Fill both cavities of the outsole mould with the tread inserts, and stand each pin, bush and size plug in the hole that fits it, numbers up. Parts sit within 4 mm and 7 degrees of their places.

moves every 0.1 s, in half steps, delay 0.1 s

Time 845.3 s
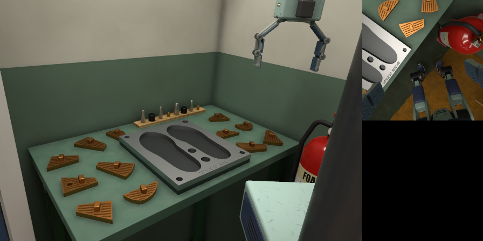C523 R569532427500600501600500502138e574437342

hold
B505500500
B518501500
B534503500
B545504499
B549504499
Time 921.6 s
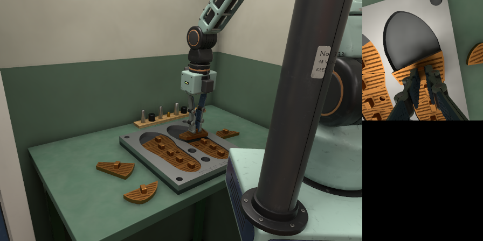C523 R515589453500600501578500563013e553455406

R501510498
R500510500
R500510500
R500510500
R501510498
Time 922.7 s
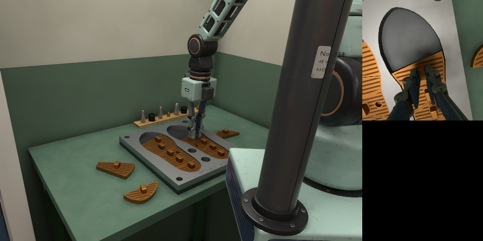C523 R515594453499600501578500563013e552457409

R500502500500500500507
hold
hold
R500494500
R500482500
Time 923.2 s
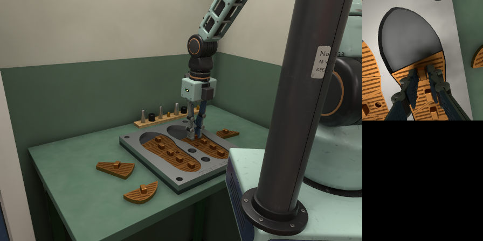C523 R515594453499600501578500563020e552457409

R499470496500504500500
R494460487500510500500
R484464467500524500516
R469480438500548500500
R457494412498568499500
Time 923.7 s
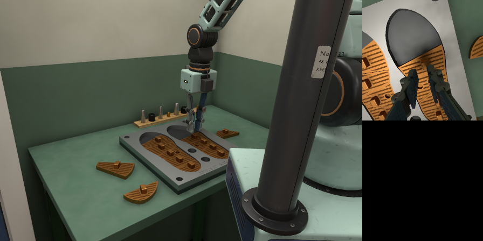C523 R514586450499600501583500555021e553452403

R449500394498580499500
R445500387500588500500
R445500387500588500500
R445500387498588499500
R447500389498588499500
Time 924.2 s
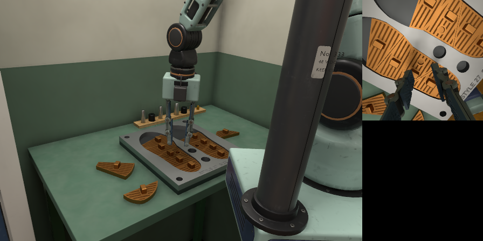C523 R500586422499600501599501485036e541446386

R444500384500590500500
R445500388500588500500
R451500395499582502500
R460502415499566502500
R474508444497544501500
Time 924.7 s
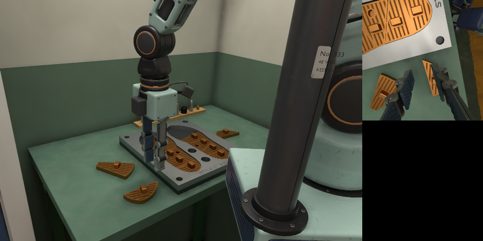C523 R486586392500600501558501418036e532444368

R485520471497524501500
R493526491500510500500
R499522497
R501514498
R500506500
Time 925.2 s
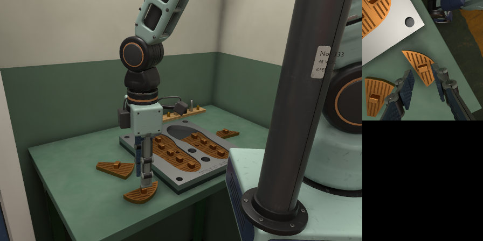C523 R482590384500600501538501407036e527447365

hold
hold
hold
R500506500
R498512499497500501500
R498518499
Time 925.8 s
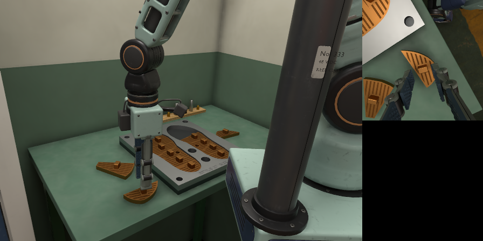C523 R482591384500600501538501408036e526447365

R500518500
R500516500
R500510500500498500473
R500506500
hold
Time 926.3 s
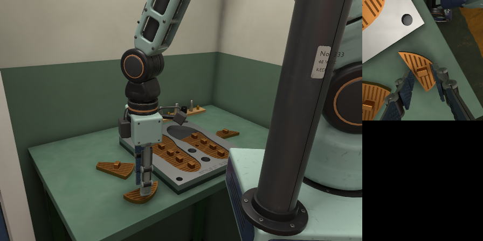C523 R482596383500600500539500408035e523449367

hold
hold
hold
hold
R500488500
R500470500
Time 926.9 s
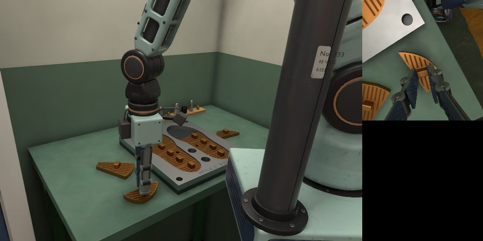C523 R482596383499600500539500408019e522450367

R499444502500498500500
R500428506500490500500
R497442520500470500500
R496470535501450498500
R496490547501432498500
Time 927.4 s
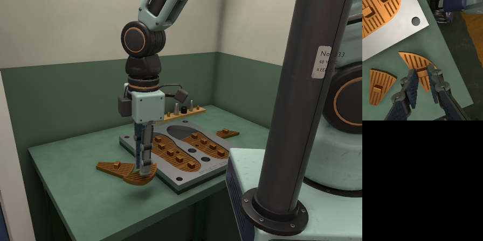C523 R482582385499600500548501413019e533444365

R495496556500420500500
R497500556499416502500
R496500558500412500500
R496500558500412500500
R496500558500412500500e509514552
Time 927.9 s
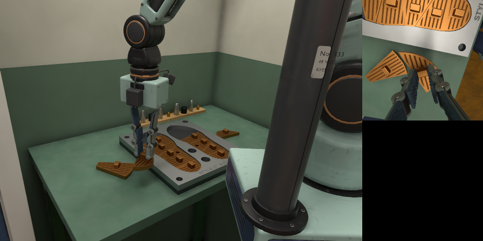C523 R480581400500600500595500467019e533446375

R495500560502412501500
R495498560502410501500
R496500558500412500500
R495500560500412500500
R495500560500412500500
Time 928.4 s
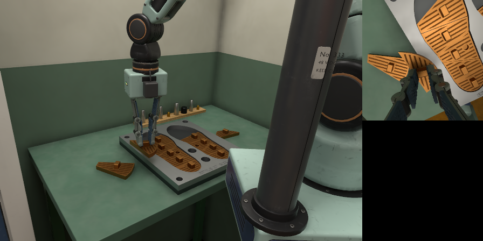C523 R479581416500600500588500548019e536450388

R496500558500410500500
R496500558500410500500
R496500558500412500500
R495500560502412501500
R496500558501414503500
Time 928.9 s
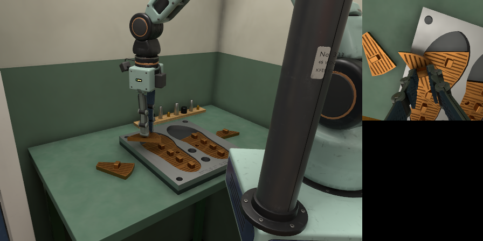C523 R478581432500600500524500597019e539456402

R496498558500414500500
R497500556500416500500
R496502547500430500500
R497504533500448500500
R498514518502468501500
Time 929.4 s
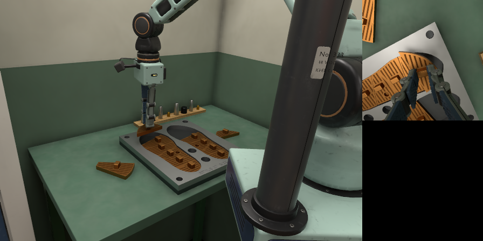C523 R477581447500600500450500587019e543464414

R499526508502486501500
R501526503
R500516500
R500506500
hold
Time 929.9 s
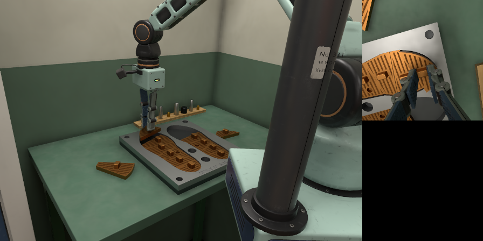C523 R477586450500600501438499578019e543468417

R500500500
hold
R501500498500498500500
R500502500497498501500
R500506500497498501500
R500510500
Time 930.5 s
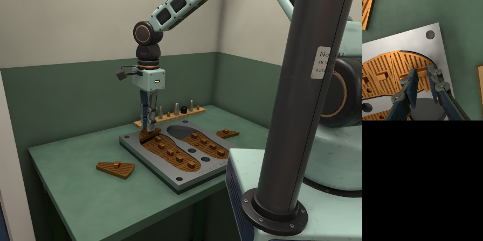C523 R477587449500600500437500578019e543468417

R500510500
R500510500
R500510500
R500512500
R501512498
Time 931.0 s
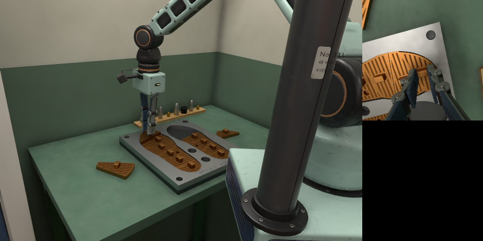C523 R477590449499600500437500577019e542470419

R501512498
R500508500
R500504500
hold
hold
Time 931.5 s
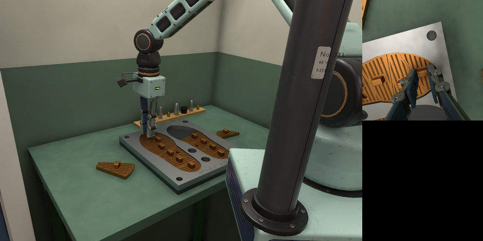C523 R477592449499600500437500577019e542471419

R502502501498498499510
R502502501498500499508
R499502502
R498500499500500500500
R500496500
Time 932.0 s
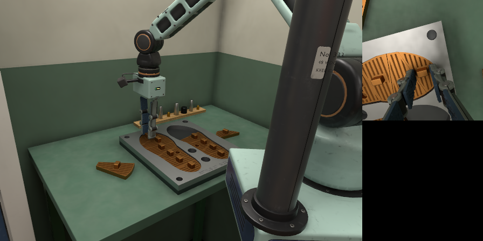C523 R477593449500600499437500577028e542471420

R500484500
R499474497500498500500
R496468488500494500500
R489470471500486500500
R477482445500472500500
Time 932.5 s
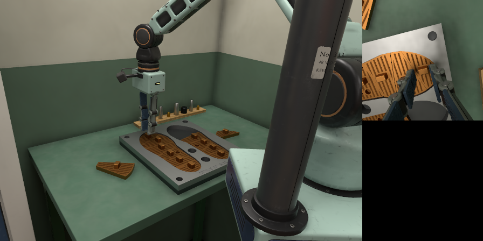C523 R476588448500600499435500576028e543469418

R467494422500458500500
R461500407500452500500
R461500401500450500500
R460500398500448500500
R462500405500450500500
